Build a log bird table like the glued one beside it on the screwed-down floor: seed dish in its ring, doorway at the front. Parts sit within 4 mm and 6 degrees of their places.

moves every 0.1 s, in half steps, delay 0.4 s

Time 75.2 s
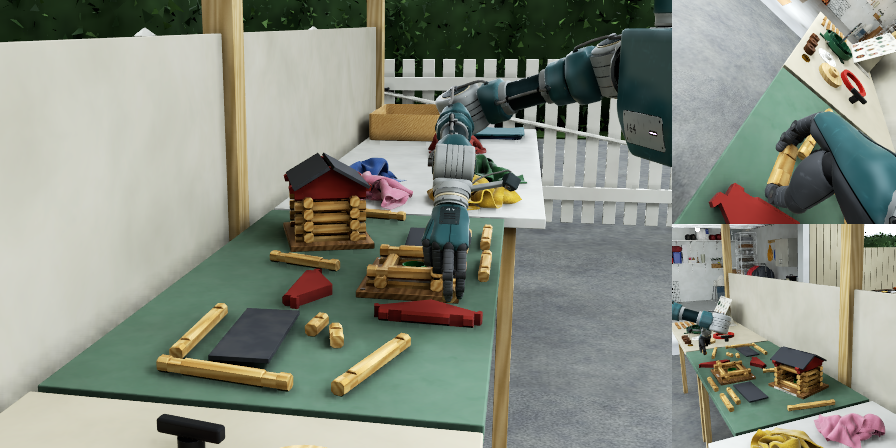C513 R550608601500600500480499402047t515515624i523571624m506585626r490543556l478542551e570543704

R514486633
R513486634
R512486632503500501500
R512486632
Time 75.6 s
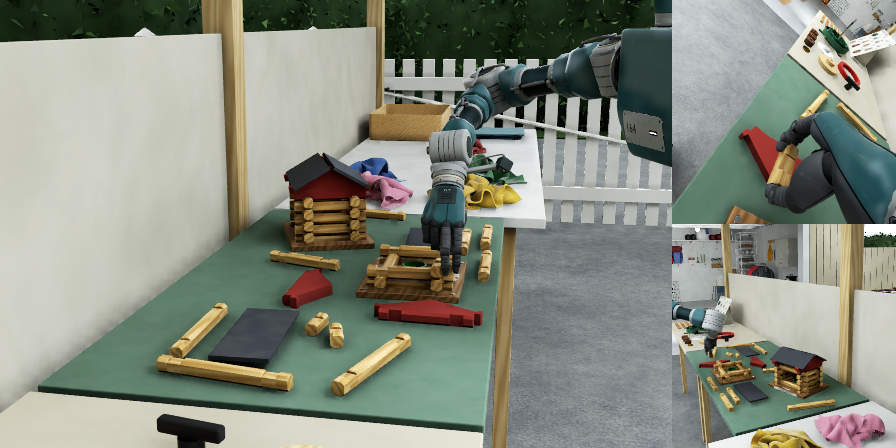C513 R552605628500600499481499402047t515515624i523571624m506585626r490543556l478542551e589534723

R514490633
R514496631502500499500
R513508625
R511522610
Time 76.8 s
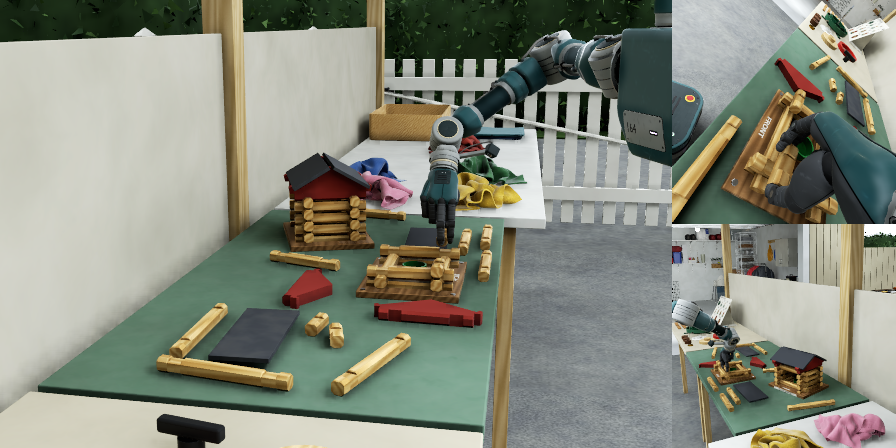C513 R557609685501600499481499402047t515515624i523571624m506585626r490543556l478542551e623519736

hold
R502498495
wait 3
R504500498500498500500
R506502500498496501500
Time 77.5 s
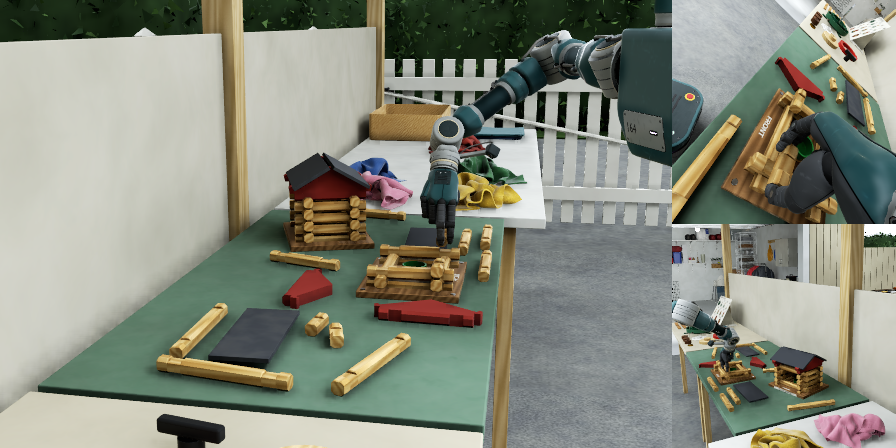C513 R557609685500600500481500402047t515515624i523571624m506585626r490543556l478542551e624519736

R509506501499494503500
R507508501497494503500
R506508500
R504508498498498501500
R504510498500498500500t501519497m500481495
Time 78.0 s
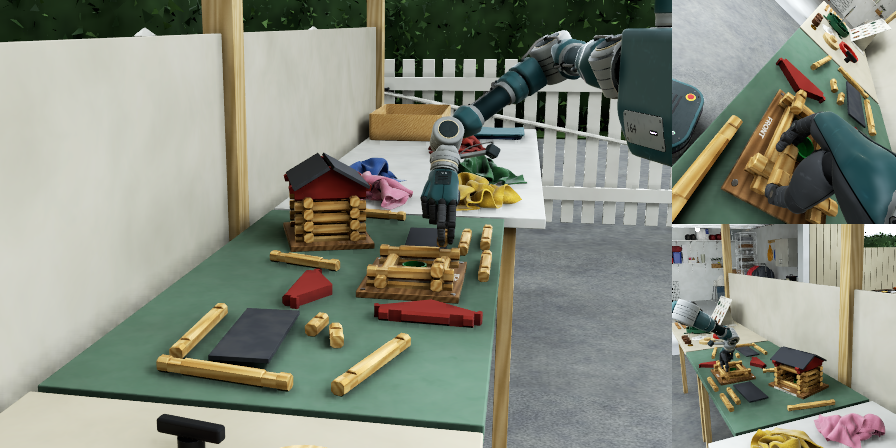C513 R557609685500600499483499402047t515515624i523571624m506585626r490543556l478542551e624519736

R502510499
R502510499i500501501
R501508497
R501508497
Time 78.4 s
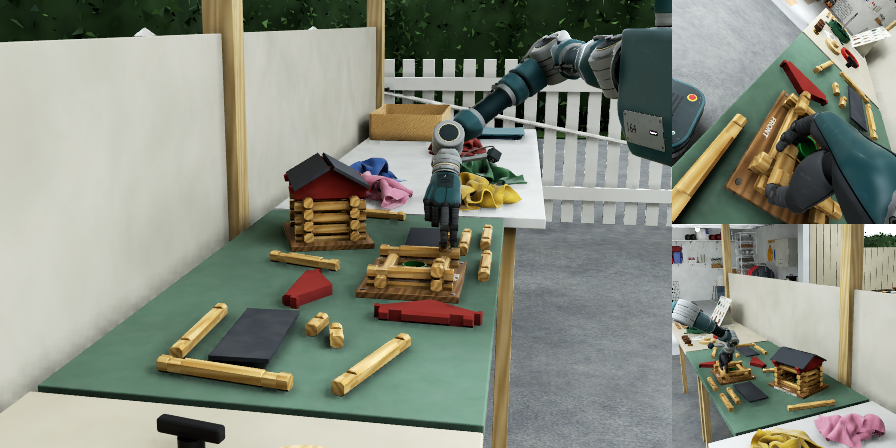C513 R558611685499600498485497401047t515515624i523571624m506585626r490543556l478542551e623520736

R502510499
R502508499
Rt499519497m500482496
hold
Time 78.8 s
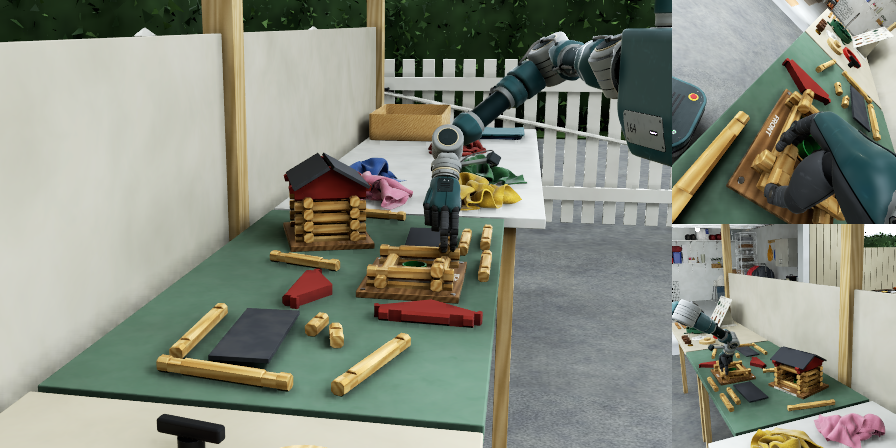C513 R558613685499600498486498401047t515515624i524571625m506584626r490543556l478542551e622520736

hold
R504500498t499510499m500491499
Rt501500500m500499500
R502498499t500499500i500501500m500501500
R501498497t500498500i500502500m500501500
Rt500498500i500503500m500501500
Rt500497500i500504500m500502500
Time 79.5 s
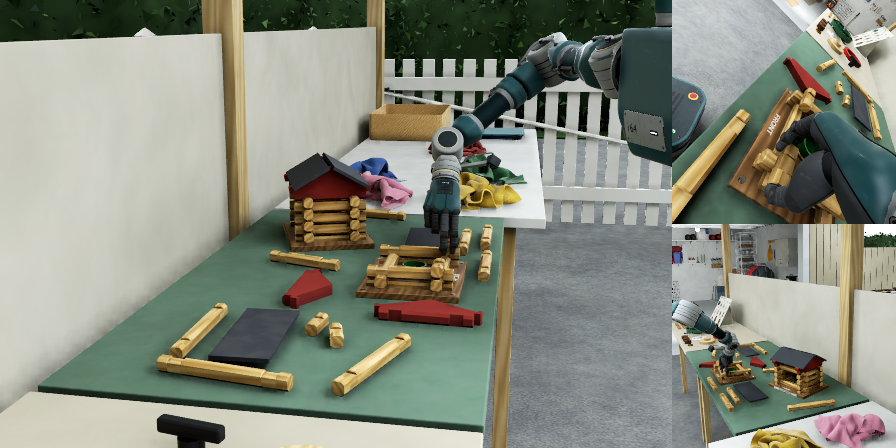C513 R558614685499600498486497401049t515514624i524572625m506585626r490543556l478542551e622521736

Rt500496500i500511500m501505500r500499504l500499503
R504496498i500510500m501504500
R504484498m500501500r500498507l501498506
R500468494m500497500
R491452469500506500500m500496500r500501503l500500503
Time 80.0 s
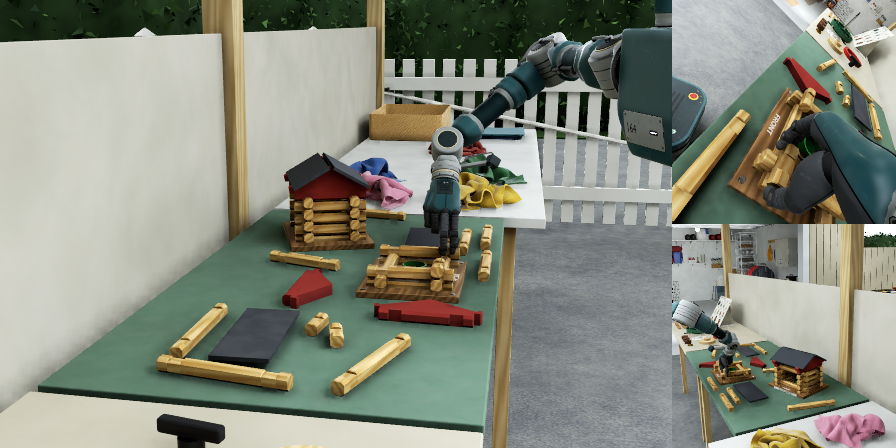C513 R558614685499600498486498401055t515511624i524576625m506588626r490543556l478542551e622521736

R482446440500514500500m500495500r500500502l500500502
R470458408500526500500r500500502
R464476389500536500500r500499502
R465492387498540501500l501500501
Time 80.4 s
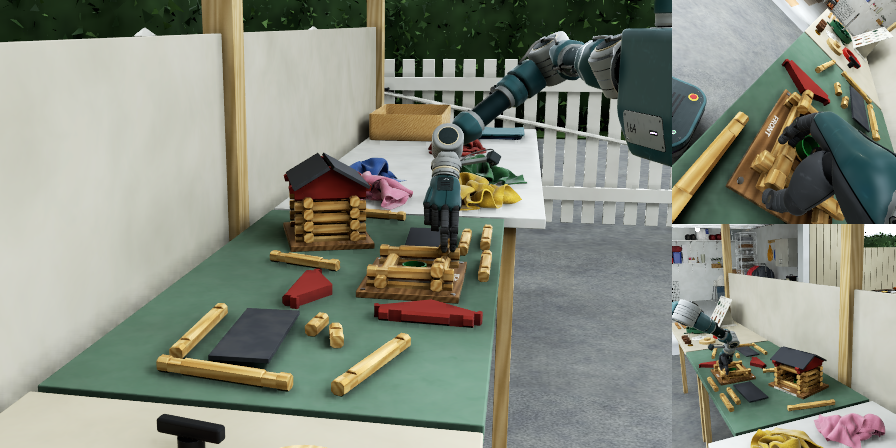C513 R558610684499600498485498401063t515509624i524584625m506589626r490541563l479539557e623519736

R469498394497540499500
R472500401497540499500e437528485
R474502407499540498500
R476504411500540500500
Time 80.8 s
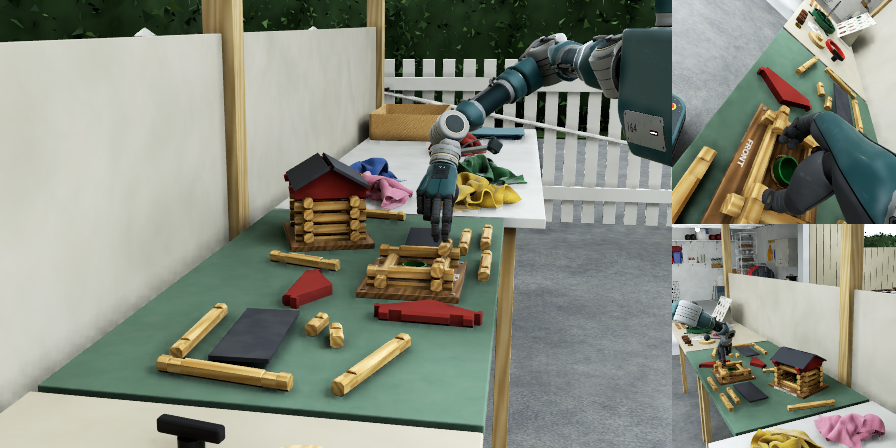C513 R552603666499600499466499406061t515509624i524584625m506585626r490541565l478539559e616523735

R474508407500544500500
R468508398500550500500
R464508389500556500500
R461508382500562500500
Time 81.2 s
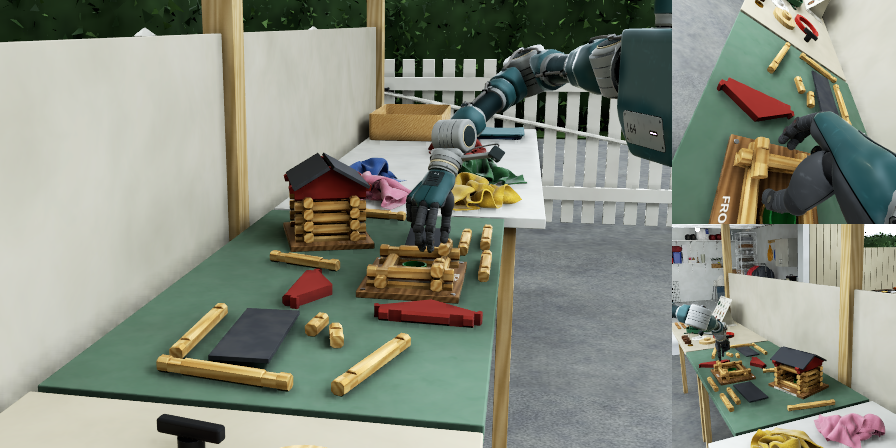C513 R545604647499600499442499419061t515509624i524584625m506585626r490540566l479539559e602529730

R460508378500566500500
R461508375500566500500e398576356
R459510376502566499500e410564342
R459510376502564499500e427554331
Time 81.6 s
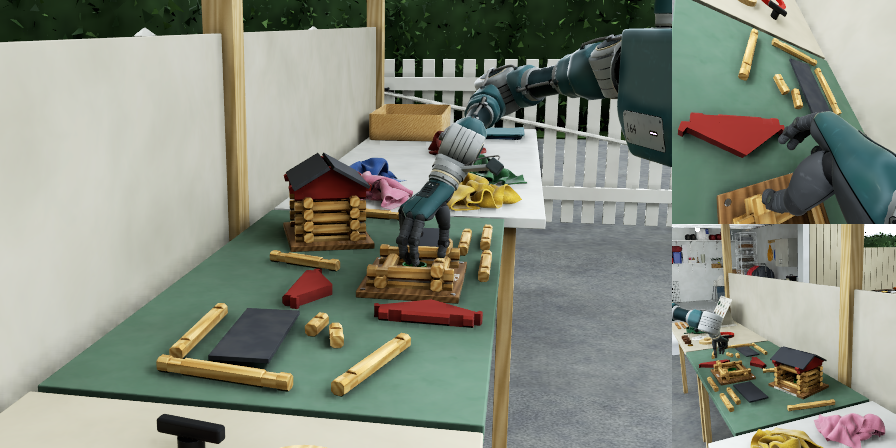C513 R538605627499600499417499444061t515509624i524584625m506585626r490540566l479539559e582544716

R462510377502560499500e447546327
R462510377503558501500e464534326
R460510378503556501500e479522326
R460510378500552500500e495508327
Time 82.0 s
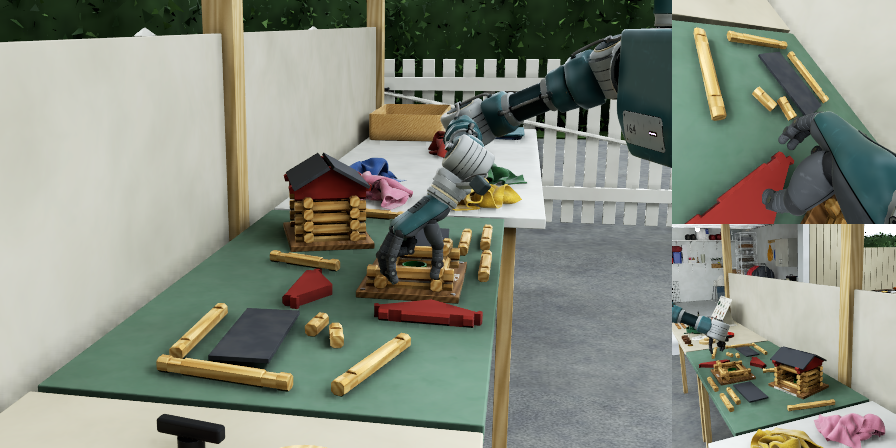C513 R530607602500600499401499487061t515509624i524584625m506585626r490540566l479539559e564557685

R461514382500546500500e508496332
R464518389500538500500e512474343
R470522408501528502500e513460366
R479524439501514502500e515470411
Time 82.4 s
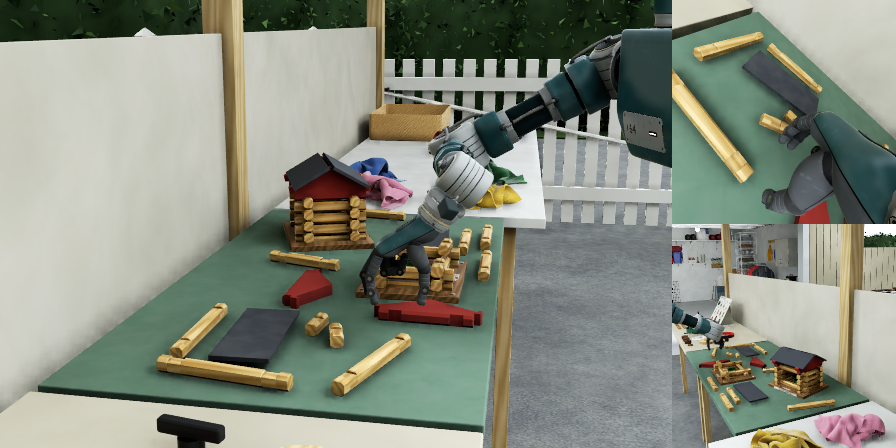C513 R521609577500600500404500528061t515509624i524584625m506585626r490540566l479539559e559562649

R489524470e513490453
hold
hold
R501498502
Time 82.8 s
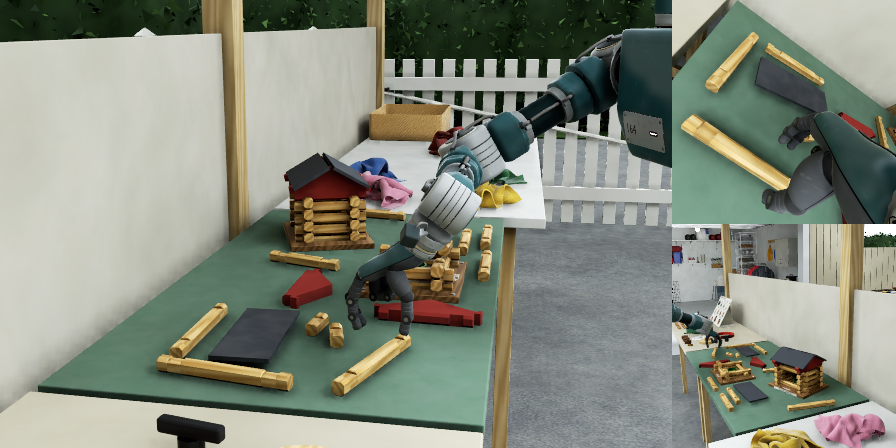C513 R515612556500600500413500550061t515509624i524584625m506585626r490540566l479539559e562557622

hold
R502506499t500505500i500495500m500495500
R502522499t500510500i500490500m500490500
R502536499t500512500i500488500m500488500
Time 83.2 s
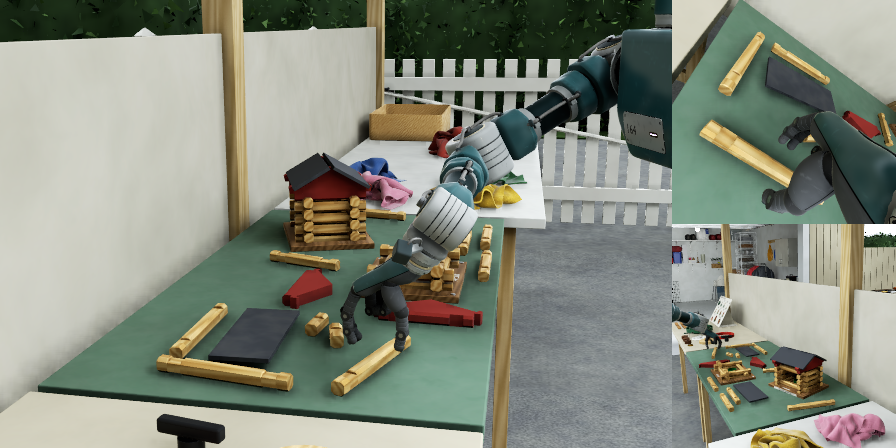C513 R514615554500600500414500550061t515509624i524584625m506585626r490540566l479539559e562557620

R502542499t500501500i500499500m500499499
R503534501t500507499i500497500m500497499r500500499l500500499
R503520501t500502500i500497500m500496500r500500501l500499500
Rt500503500m500496500
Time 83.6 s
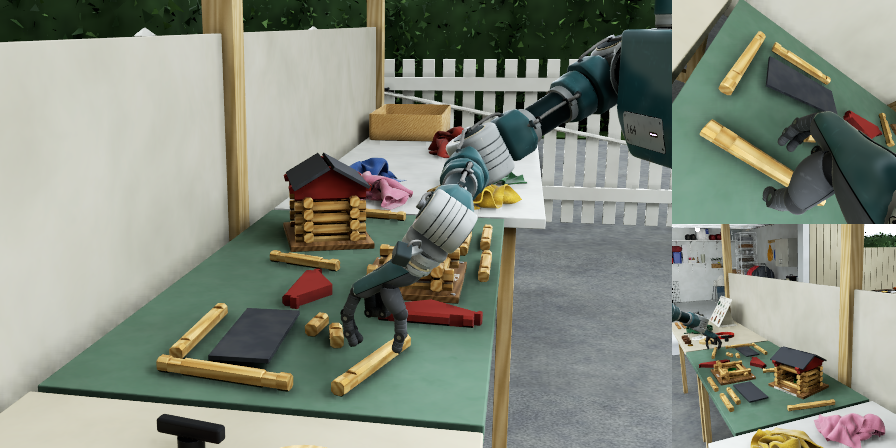C513 R514618553500600500414500550047t515515624i524577625m506577626r490540566l479539559e564558619

Rt500502500m500499500r500500501l500500501
Rt500511498i499495499m500496499r500500498l500501498
Rt500499500i500499500m500500501r500500499l500501500
Rt500505499i500496499m500496499r500500499l500500499
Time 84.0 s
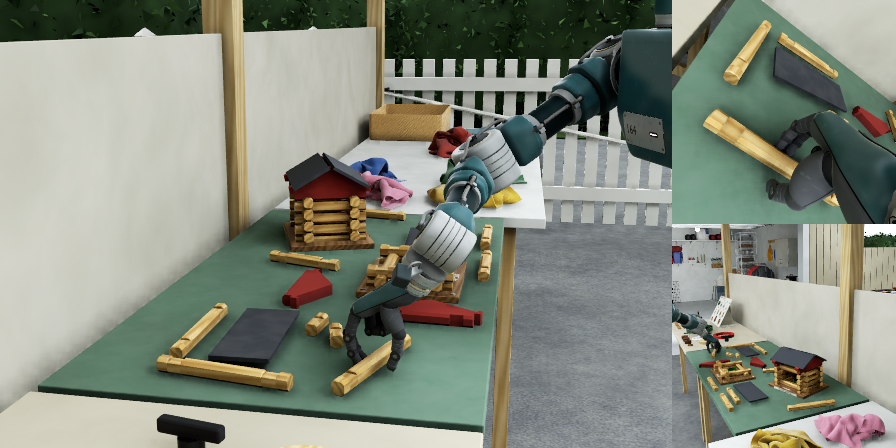C513 R514624553500600500414500550036t515521624i524572625m506572625r490540566l479539559e565560618

R503498501t500496501i501502500m500501500r500500501l500500501
Rm500501500
hold
hold
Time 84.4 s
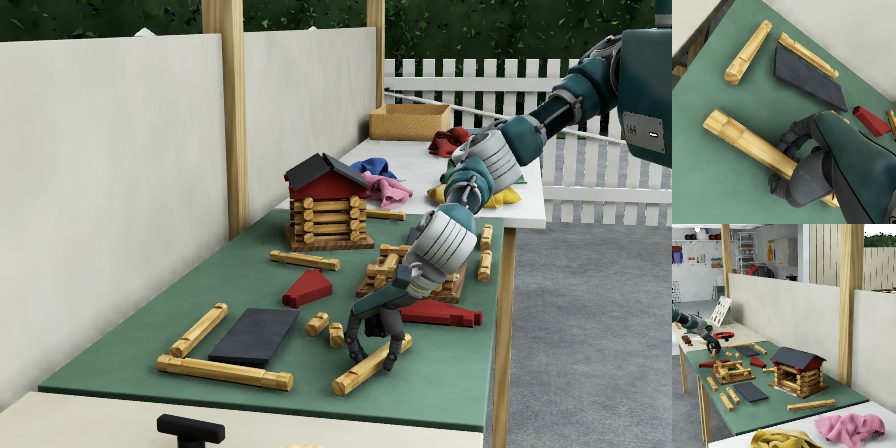C513 R514624553500600500414500550029t515525624i523569625m506570625r490540565l478539559e565560618

R501500502t500504500i500497500m500496500
Rt500505500
Ri500496500m500495500
Rt500504500i500496500m500495500
Rt500504500i500496500m500495500
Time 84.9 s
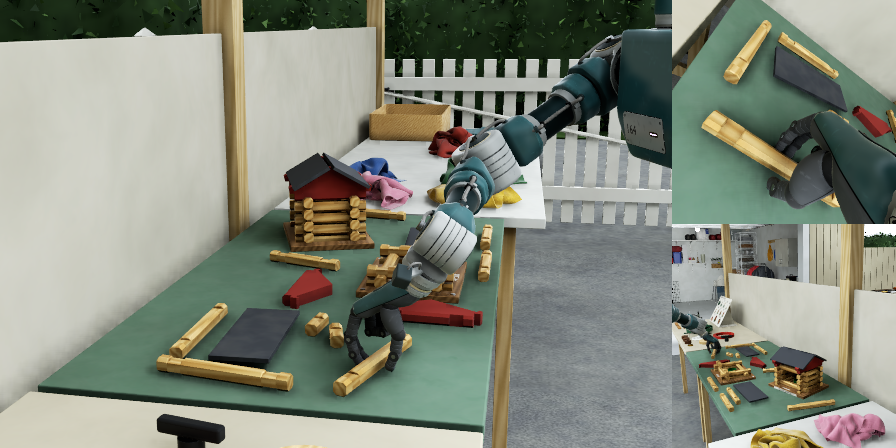C513 R514624553500600500414500550031t515524624i524570625m506570625r490540566l478539559e565560618

Rt500504500i500496500m500495500
Rt500499500i500496500m500501500
Rt500501499i500501500m500499499
Rt500508498i499499499m500496498r500500499
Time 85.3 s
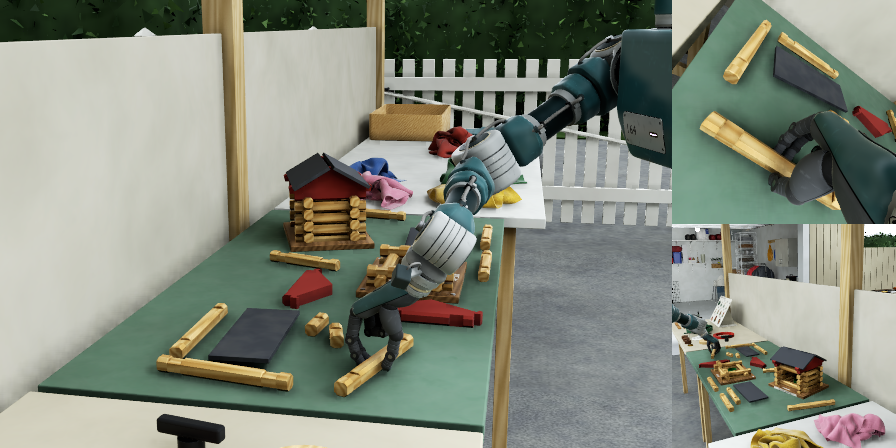C513 R514624553500600500414500550020t515529624i524565625m506564625r490540566l478539559e565560618

Rt501517495i499495498m500492497r500500497l501500498
Rt502521493i498491497m499489496
Rt501519494r500500497l501501497
Ri499491497r500500497
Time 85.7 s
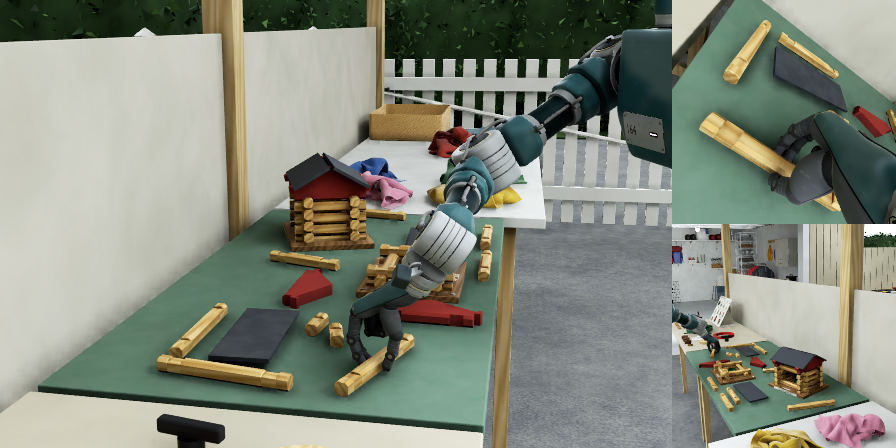C513 R514624553500600500414500550019t515529624i524564625m506563625r490540566l478539559e565560618

Rm500490496r500500497l500500498
R503490501i499491498r500500497l500500498
R503474501
R503456512r500501497l500501498
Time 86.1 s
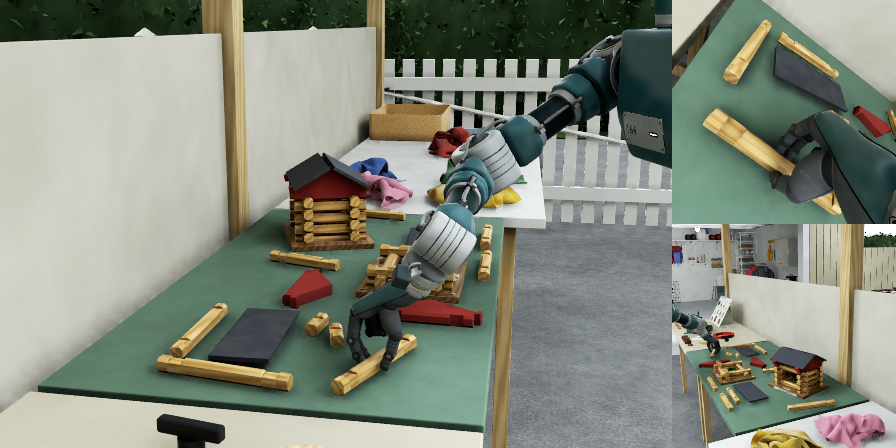C513 R514624553500600500414500550017t516531624i523563625m506562625r490540562l479540556e565560618

R504440542500498500500e465476560
R508438575500496500500r500501498l500501498e452468598
R512450608500494500500e456474627
R516468626499492498500r499501499l500501498e470488641
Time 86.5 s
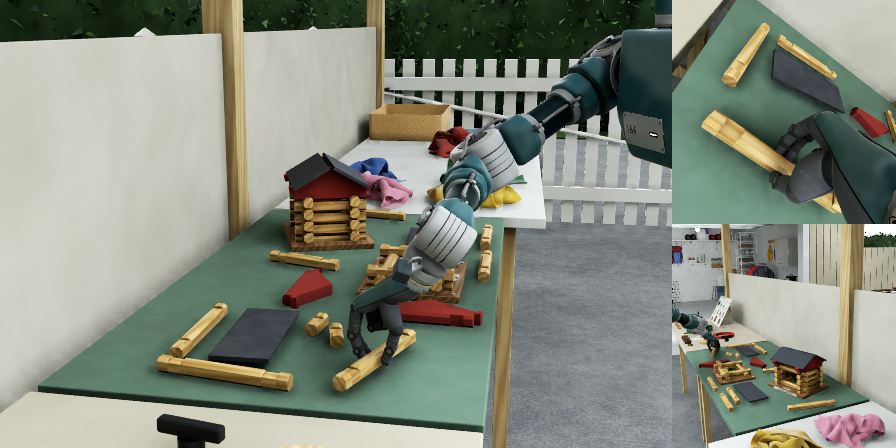C513 R514619554500600500413500550017t515531624i524563625m506562625r490541559l479541554e564559620

R516480632499490498500e486494647
R514486633500488500500e499492643
R516490632502488499500r500501499e512488642
R516492632502488499500e522482640
